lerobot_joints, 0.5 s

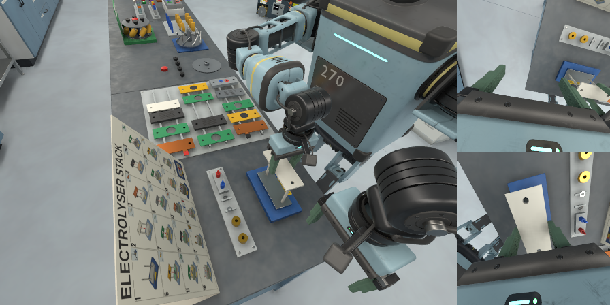R joints 96 -3 -86 87 83 -93 8, 384 106 142, 1 1 -100, 99 -15 1, 55. L joints 120 57 -102 99 99 -91 34, 474 336 227, 0 0 -100, -13 -99 0, 110. Torso joints 495. Base. Camera 713 333 619, -35 -54 -76, -88 48 6
{"right_j1.pos": 96.3, "right_j2.pos": -3.3, "right_j3.pos": -86.3, "right_j4.pos": 87.1, "right_j5.pos": 82.6, "right_j6.pos": -93.1, "right_j7.pos": 8.4, "right_grip.pos": 50, "left_j1.pos": 120.1, "left_j2.pos": 56.8, "left_j3.pos": -102.2, "left_j4.pos": 98.7, "left_j5.pos": 99.3, "left_j6.pos": -90.8, "left_j7.pos": 33.5, "left_grip.pos": 100, "t1.pos": 495.0, "forward.pos": 0.0, "left.pos": 0.0, "turn_left.pos": 0.0}

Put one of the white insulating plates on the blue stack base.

{"right_j1.pos": 95.4, "right_j2.pos": -3.2, "right_j3.pos": -87.0, "right_j4.pos": 87.0, "right_j5.pos": 81.8, "right_j6.pos": -92.4, "right_j7.pos": 8.3, "right_grip.pos": 48, "left_j1.pos": 120.1, "left_j2.pos": 56.8, "left_j3.pos": -102.2, "left_j4.pos": 98.7, "left_j5.pos": 99.3, "left_j6.pos": -90.8, "left_j7.pos": 33.5, "left_grip.pos": 100, "t1.pos": 495.0, "forward.pos": 0.0, "left.pos": -0.2, "turn_left.pos": 0.0}
